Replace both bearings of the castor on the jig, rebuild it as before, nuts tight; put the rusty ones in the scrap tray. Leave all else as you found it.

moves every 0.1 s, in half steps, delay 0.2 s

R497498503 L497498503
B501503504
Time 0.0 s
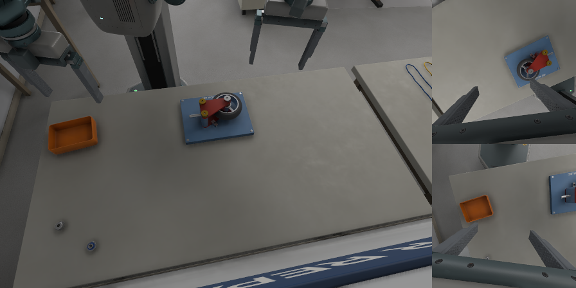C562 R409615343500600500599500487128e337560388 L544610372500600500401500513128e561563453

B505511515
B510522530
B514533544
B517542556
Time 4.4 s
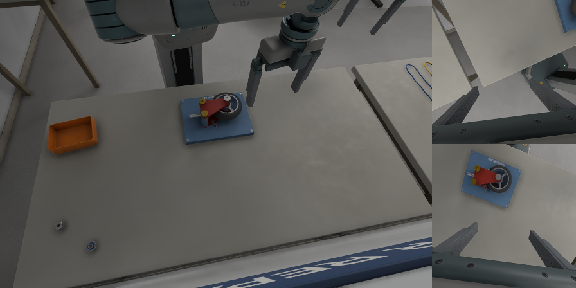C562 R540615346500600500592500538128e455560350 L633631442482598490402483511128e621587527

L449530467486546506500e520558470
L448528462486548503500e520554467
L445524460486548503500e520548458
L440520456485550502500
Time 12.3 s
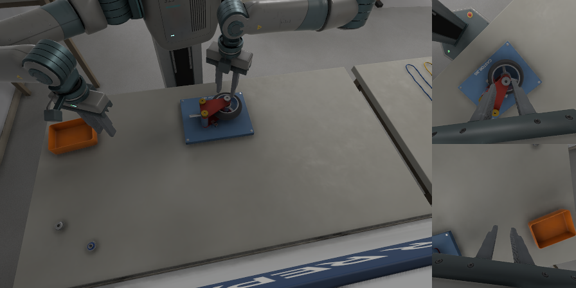C562 R418648336500600500403500524032e340601361 L511651380500600500592500461040e593585402

L501500501
hold
L501500501
L506506503500498500500
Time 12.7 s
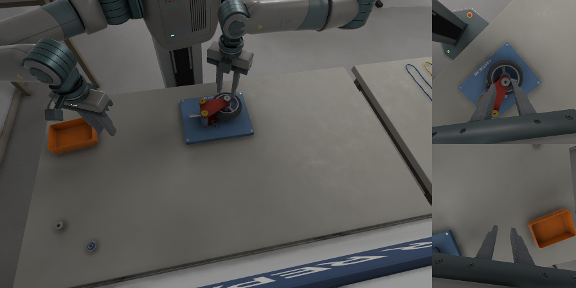C562 R418648336500600500403500523032e340601361 L512651380500600500592500461040e593585403

L510516504e509506505
L510528504500496500500
L506536503500496500500
L503536503500496500500
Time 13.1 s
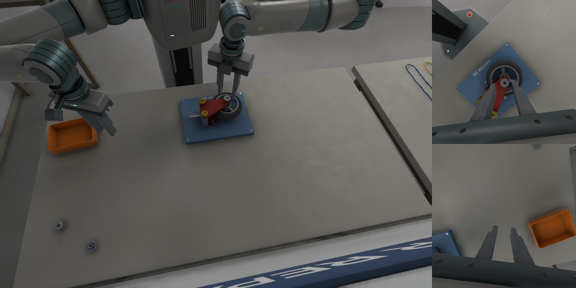C562 R418648336500600500403500523032e340601361 L513653380500600500593500462040e594586403

L501530501500496500500
L500518503
R500498503 L500508503
hold
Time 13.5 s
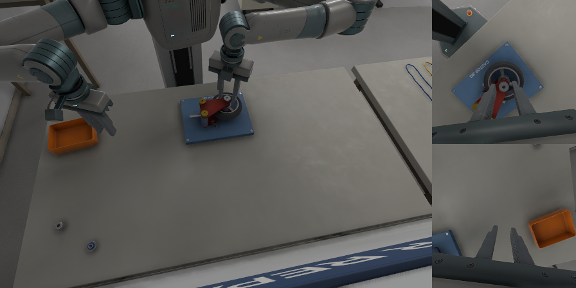C562 R419648336500600500403500523032e340601361 L513659380500600500593500465040e595589403

hold
L501498501499500501460
hold
hold
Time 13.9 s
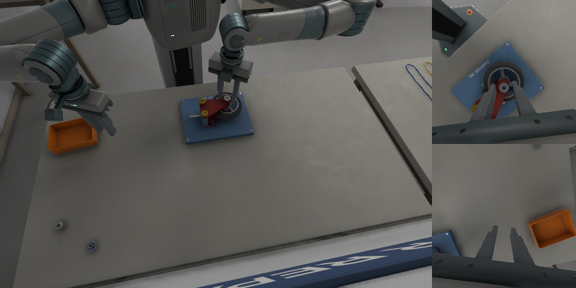C562 R418648336500600500403500523032e340601361 L513660380500600500594500465037e595590403

hold
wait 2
L500498503500454500500
L501498501500408500500
L500498503500372500500e497478503
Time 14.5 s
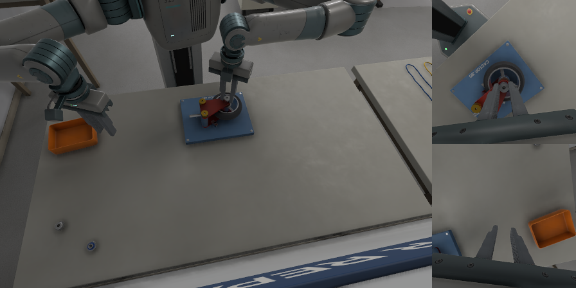C562 R418648336500600500403500523032e340601361 L513660380500600500594500466023e595590403

L500498503500364500500
L500498503500362500500
L500498503500362500500e497478503
L500498503500362500500
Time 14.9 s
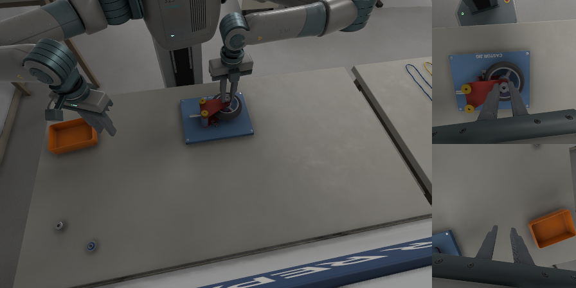C562 R418648336500600500403500523032e340601361 L513659380500600500593500537023e595587403

L500498503500370500510
L500498503500408500504e496482502
L500500503500452500500
hold
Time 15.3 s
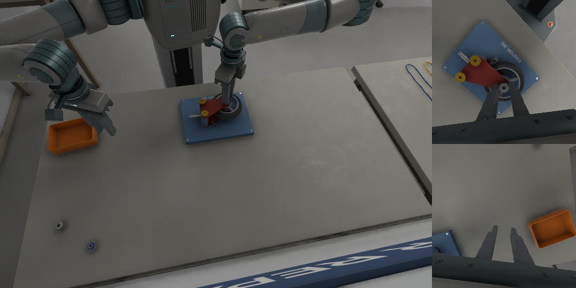C562 R418648336500600500403500523032e340601361 L513659380500600500538500593033e594583404

L499500504
L481498509
L464498513
L471498517
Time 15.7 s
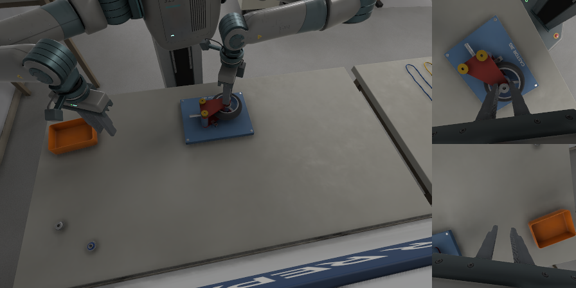C562 R418648336500600500403500523032e340601361 L513660380500600500525500597027e594582404

L499498516
L544498503
L575498487
L563498479
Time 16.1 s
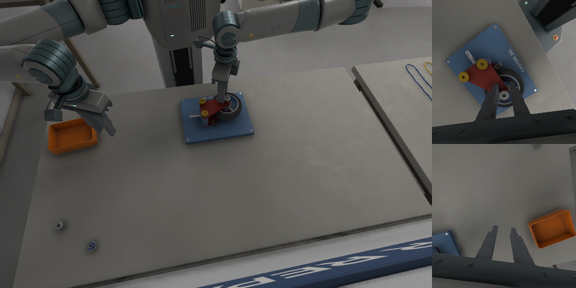C562 R418648336500600500403500523032e340601361 L509659382500600500526500597028e590581401

L522500479
L463500493
L427500511e437486453
L440498523
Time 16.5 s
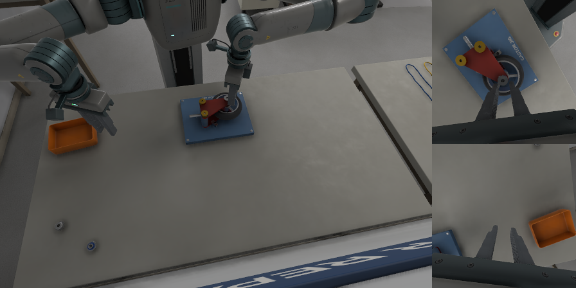C562 R419648337500600500403500523032e340601361 L517660378500600500526500597027e597583407

L481498523
L540498510
L576498494
L562498481
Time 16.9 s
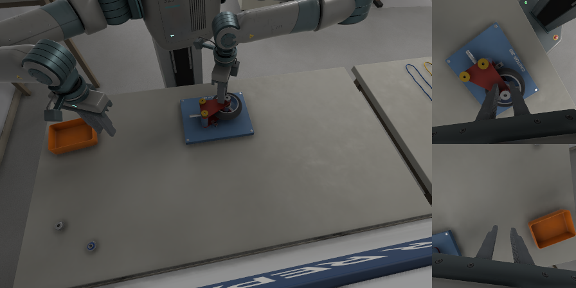C562 R418648336500600501403500523032e340601361 L509660381501600500526500597027e590581401

L519500479
L460500493
L425500510
L439498525
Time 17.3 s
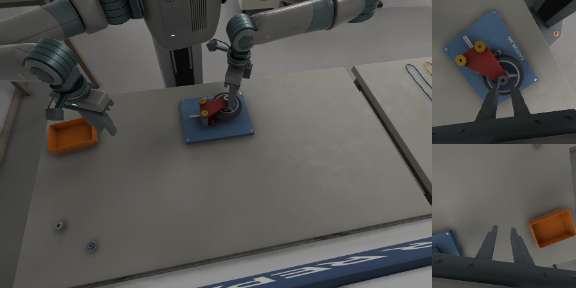C562 R419648337500600500403500523032e340601361 L517660378500600500526500597027e597583407

L481498523
L540498510e537498531
L575498493
L562498481
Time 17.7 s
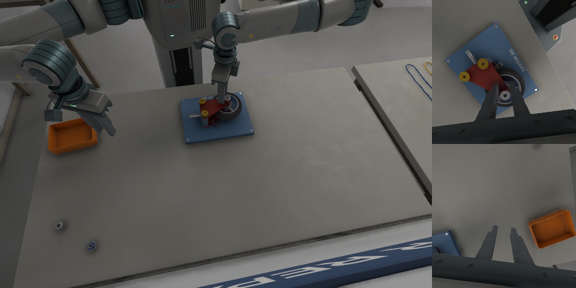C562 R418648336500600500403500523032e340601361 L509660381501600500526500597027e590582401

L521498481
L460498493
L425500510
L439500525
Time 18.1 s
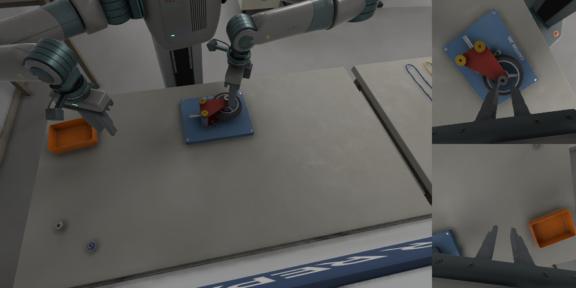C562 R419648337500600500403500523032e340601361 L517659378500600500526500597027e597582407

L481500523
L540500510
L575498493
L562498481
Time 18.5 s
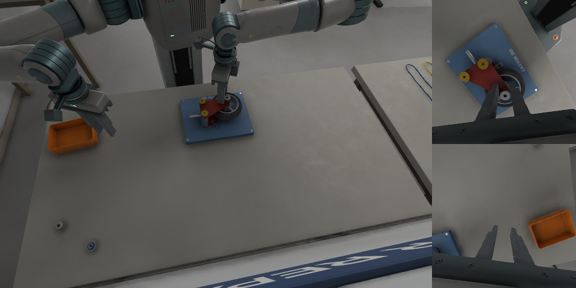C562 R418648336500600500403500523032e340601361 L509660381501600500526500597027e590581401

L521498481
L460498493
L425498510e437486453
L439498525
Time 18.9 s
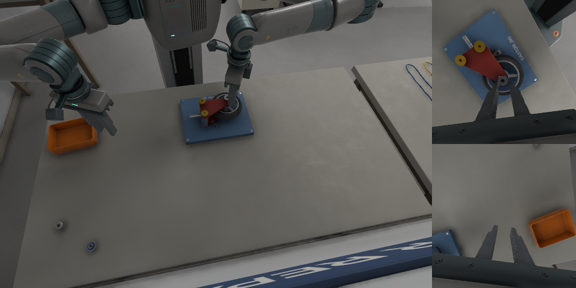C562 R419648337500600500403500523032e340601361 L517660378500600500526500597027e597583407

L481498523
L540500510
L575498493
L562498481
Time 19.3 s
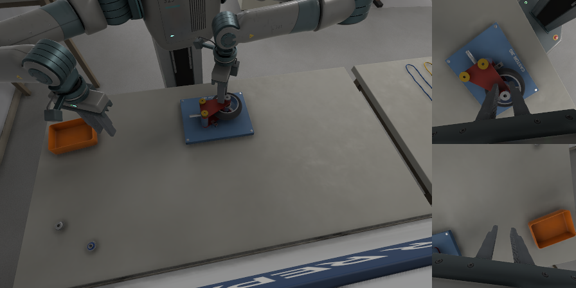C562 R418648336500600501403500523032e340601361 L509659381501600500526500597027e590581401

L521500481
L460500493
L425500510
L440498523
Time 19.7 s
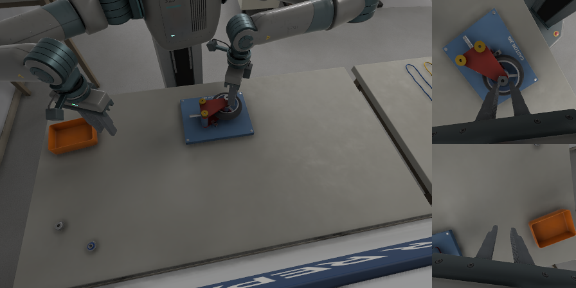C562 R419648337500600500403500523032e340601361 L517660378500600500526500597027e597583407

L483498525e493492496
L541498511e539500531
L576498494e561508549
L562500481e541512532
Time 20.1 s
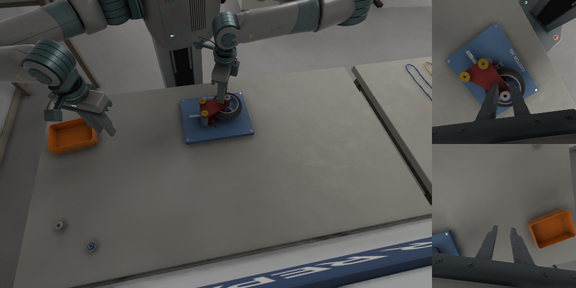C562 R418648336500600501403500523032e340601361 L509660381501600500526500597027e590582401

L518500481
L457498493
L424498509
L431498512
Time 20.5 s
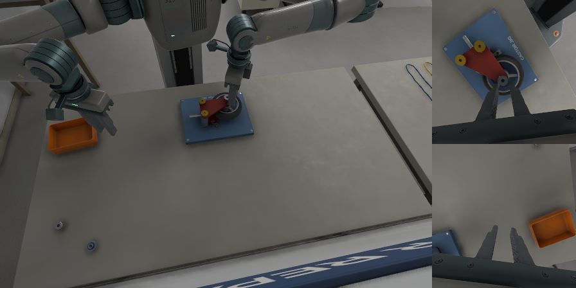C562 R419648337500600500403500523032e340601361 L517660378500600500526500597027e597583407

hold
hold
hold
hold
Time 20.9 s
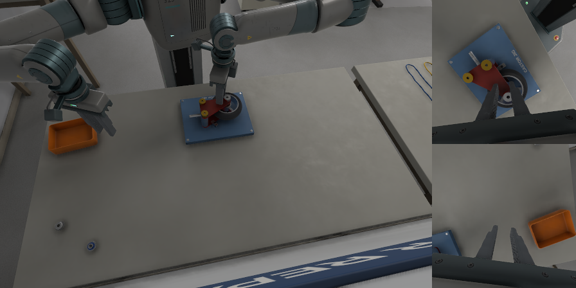C562 R418648336500600500403500523032e340601361 L507660379501600500526499597027e588581400

hold
hold
L509498514
L523498522
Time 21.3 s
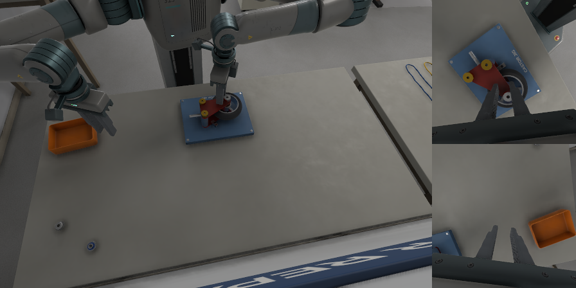C562 R418648336500600500403500523032e340601361 L507659380500600500526500597027e589581400

L554498512
L576498491
L559500481
L518500481e501502501
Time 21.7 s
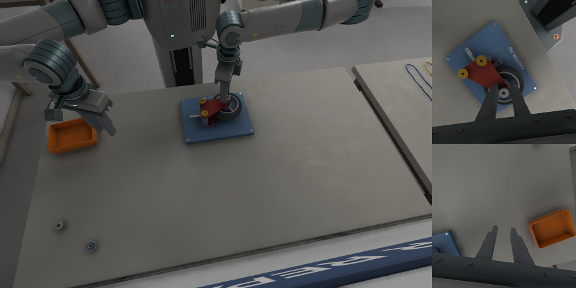C562 R418648336500600500403500523032e340601361 L512659381500600499526501597028e592582403

L460500493e459492468
L425498510
L440498523
L482498522
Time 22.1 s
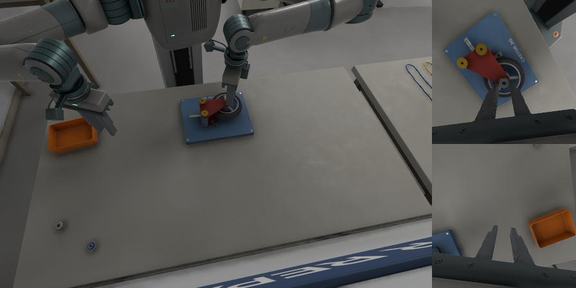C562 R419648337500600500403500523032e340601361 L514660379500600501526499597028e595582405

L543500510
L575498496
L546496491
L499492499
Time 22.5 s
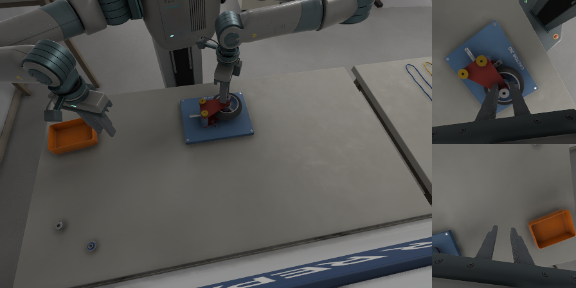C562 R418648336500600501403500523032e340601361 L512659381500600499526500597028e592581403

L472492504
L475494504
hold
hold
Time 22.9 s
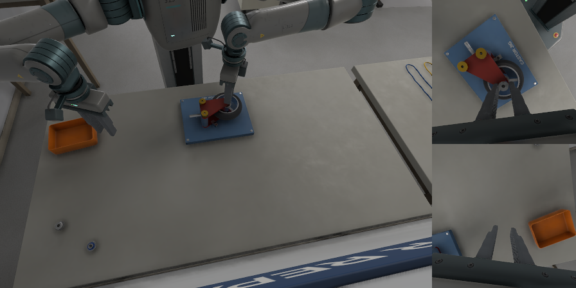C562 R418648336500600500403500523032e340601361 L514659380500600500526500597027e595582405

hold
L501498501500500500473
hold
hold
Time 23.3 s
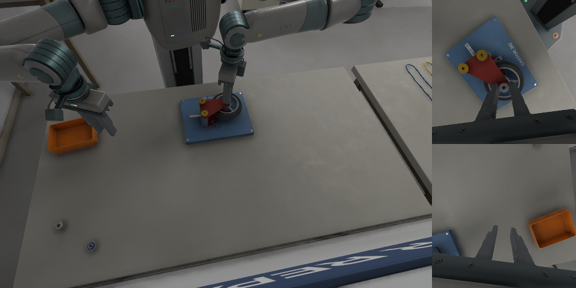C562 R419648336500600500403500523032e340601361 L513659380500600500526500597027e594582404

hold
L500498503500476500500
L500498503500430500500e497482503
L500498503500388500500
L501496501500366500500
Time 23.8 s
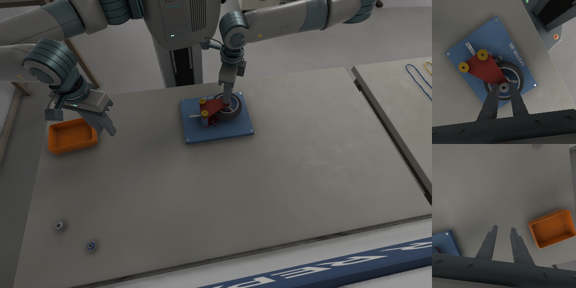C562 R418648336500600500403500523032e340601361 L513659380500600500520500598024e594582404

L501494501500362500500e496470507
L501494501500356500500
L501494501500356500500
L501492501500358500500e492464509
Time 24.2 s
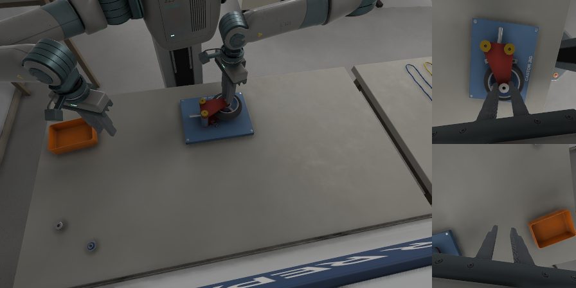C562 R418648336500600500403500523032e340601361 L513659380500600501447500585025e593577405

L500492503500386500500
L500496503500430500500
hold
hold
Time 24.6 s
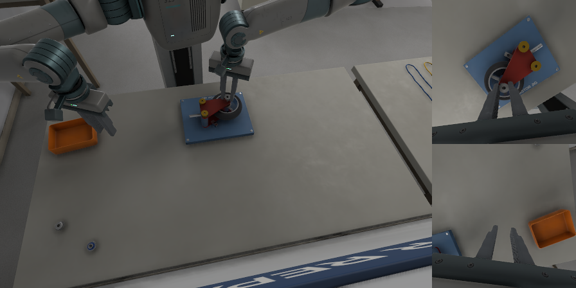C562 R418648336500600500403500523032e340601361 L513658380500600501403500523022e591571406

hold
hold
L503484503499506499500
L510472504499516499500
L539470508499548501500e541522527
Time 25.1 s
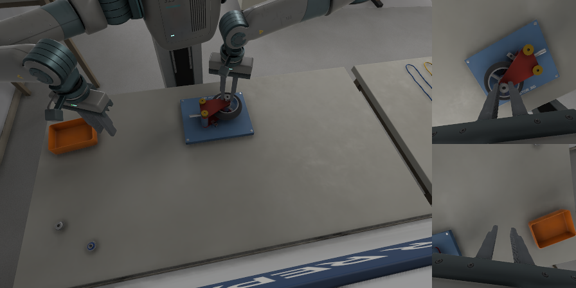C562 R418648336500600500403500523032e340601361 L513658380500600501401500516022e591570407

L571480514499584501500e579584538
L600510519500606500500e597616549
L611538518500612500500e597634557
L604564517501612499500e581622559
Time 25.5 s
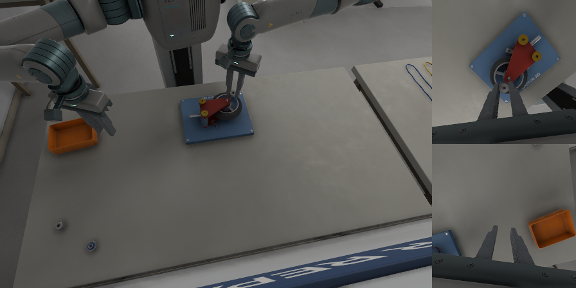C562 R418648336500600500403500523032e340601361 L520653381500600500412500548022e597573411

L591582516500614497500e566608558
L575594513499616499500e550586555
L554594512499614499500
L533584509499602499500
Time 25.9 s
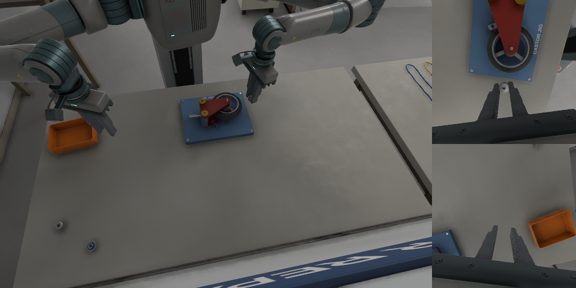C562 R419648336500600500403500523032e340601361 L538665384500600501462499592022e612595421

L514560505499568499500
L504538501
hold
L501508501500502500514
